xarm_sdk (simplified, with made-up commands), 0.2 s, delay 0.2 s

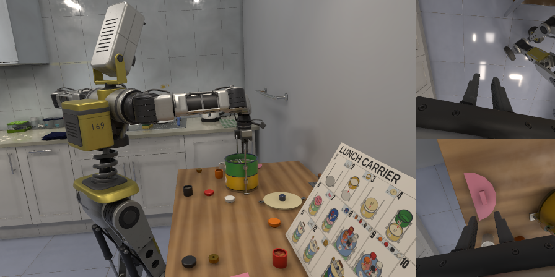R 546 -222 77, -1 0 -100, -64 -77 0, 32. L 262 349 183, 0 0 -100, -77 -63 0, 23. Base. Camera -485 -1056 481, 67 70 -24, 71 -70 -6
right.set_servo_cartesian([545.7, -222.3, 76.7, 179.9, 0.4, -39.4])
right.set_gripper_position(247)
left.set_servo_cartesian([261.5, 349.2, 183.1, 180.0, -0.3, -50.6])
left.set_gripper_position(179)
base.move(0.0, 0.0, 0.0)

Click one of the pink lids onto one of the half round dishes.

right.set_servo_cartesian([565.8, -238.6, 47.1, 180.1, -0.1, -38.0])
left.set_servo_cartesian([261.3, 349.4, 183.1, 180.0, -0.3, -50.6])
